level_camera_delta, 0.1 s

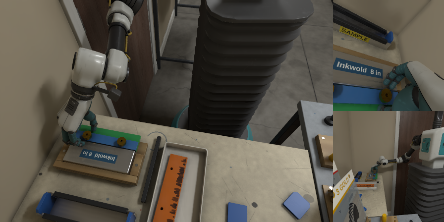R -253 557 301, -1 100 0, -59 -1 -81, 39, tips 14 19 124, 24 73 125, 6 73 125, -10 39 61, -21 39 55. Base. Camera 610, -2 82 57, 100 2 0

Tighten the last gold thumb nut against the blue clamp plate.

R500501501500466500499t501501500i500500500m500500500r500500502l500500503 B500500500
